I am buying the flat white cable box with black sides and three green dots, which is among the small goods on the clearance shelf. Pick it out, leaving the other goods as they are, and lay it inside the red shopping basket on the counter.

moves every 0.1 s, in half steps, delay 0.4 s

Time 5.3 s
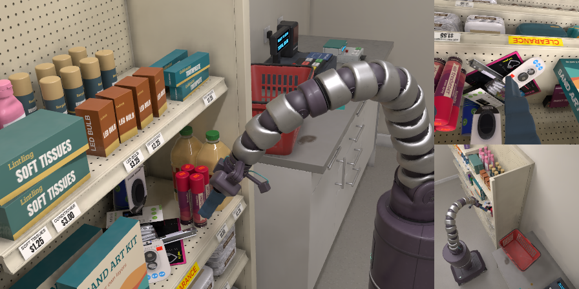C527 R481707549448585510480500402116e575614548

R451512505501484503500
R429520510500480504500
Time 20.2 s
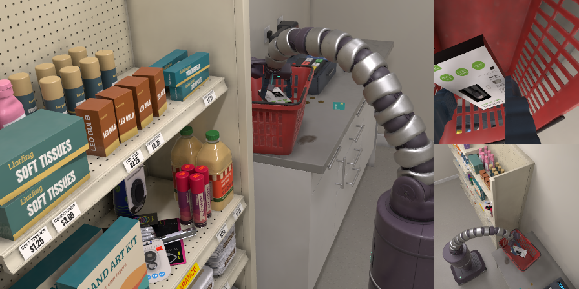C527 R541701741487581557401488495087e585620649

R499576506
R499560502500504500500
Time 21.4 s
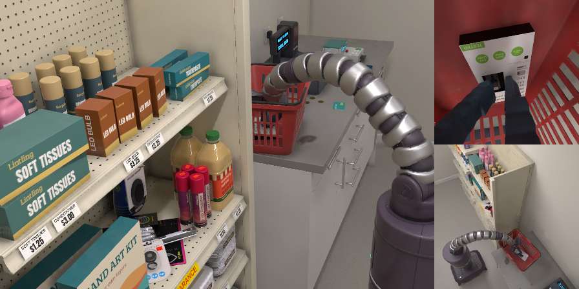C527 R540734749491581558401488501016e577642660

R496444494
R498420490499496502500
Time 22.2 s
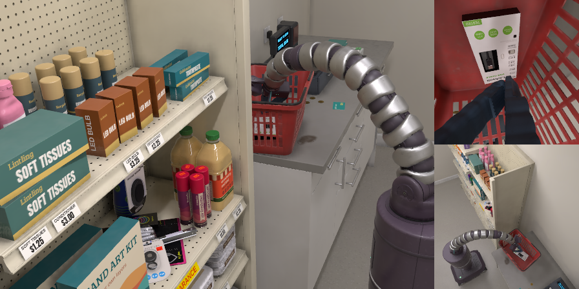C527 R540719747488580558401487497000e581633657

R496416445500498500534
R498418439
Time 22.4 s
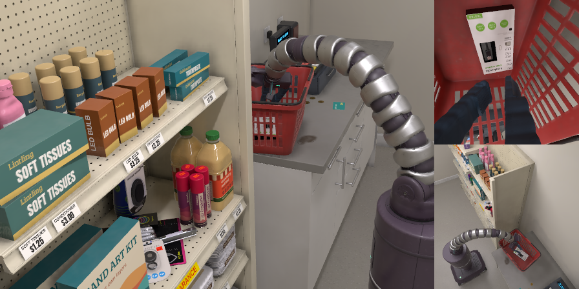C527 R540706744486580558401486495037e584626653

R500424436501500498500
R499428437502500496500
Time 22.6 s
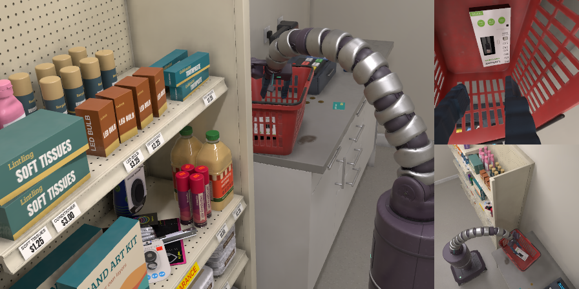C527 R541696740486580559401487494074e586620649

R502432441
R504462464
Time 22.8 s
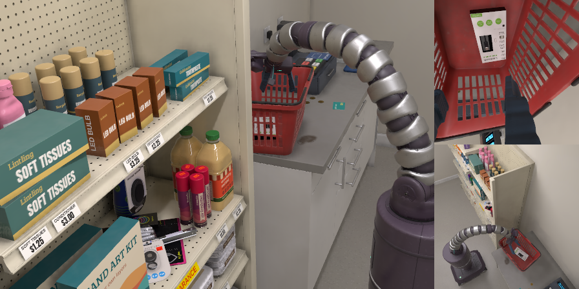C527 R540690735485579559401486493100e587615643

R502488487
hold
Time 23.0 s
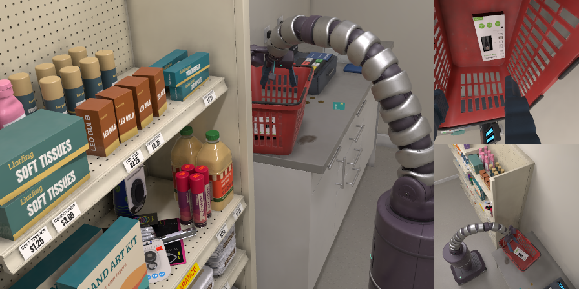C527 R540682729485579560401486493100e589610637

hold
R502496496
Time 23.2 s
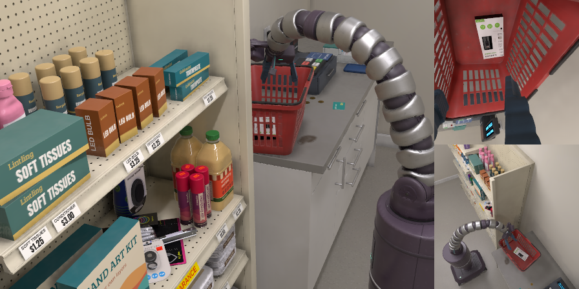C527 R540673721485578560401487493100e590605630

hold
R503496495
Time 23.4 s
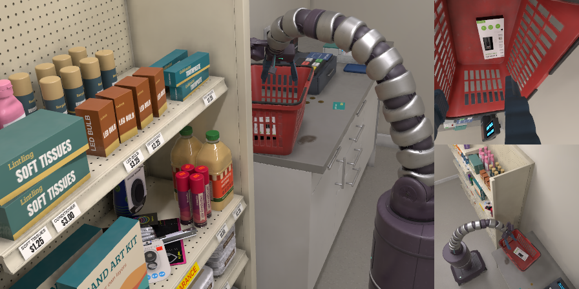C527 R540673721486579560401487493100e590605630

hold
hold
hold
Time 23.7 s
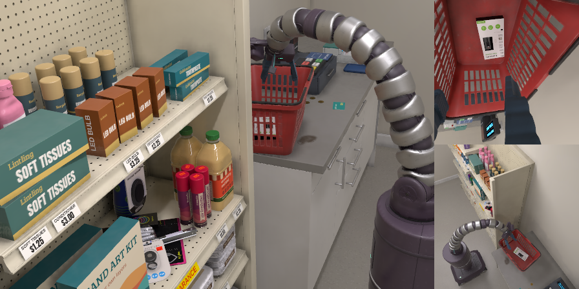C527 R540673721486579560401488493100e590605630

hold
R502496496
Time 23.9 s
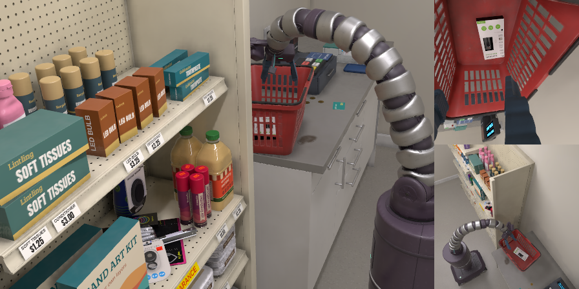C527 R540673721486579560401488493100e590605630

hold
hold
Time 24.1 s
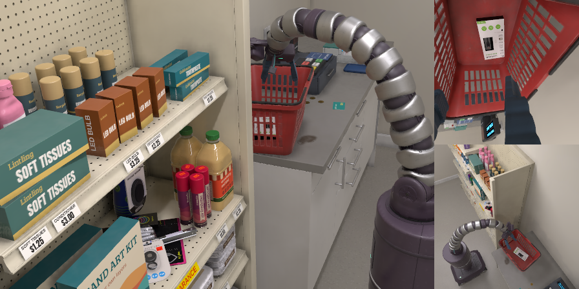C527 R540673721486579560401488493100e590605630

hold
hold
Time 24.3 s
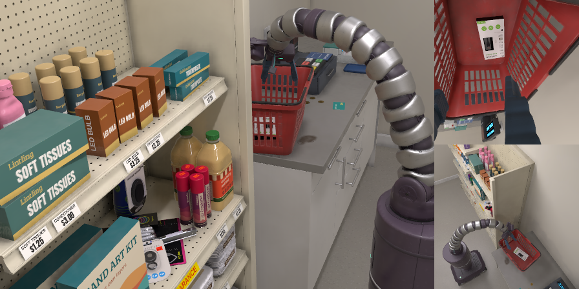C527 R540673721486579560401488493100e590605630

hold
hold
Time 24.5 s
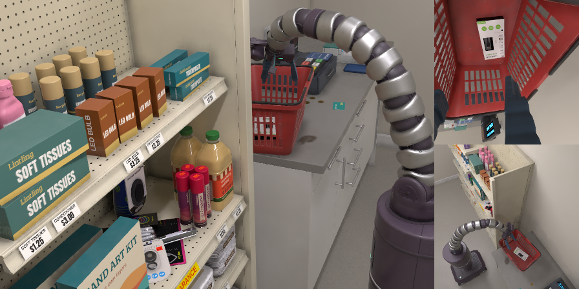C527 R540673721486579560401488493100e590605630

hold
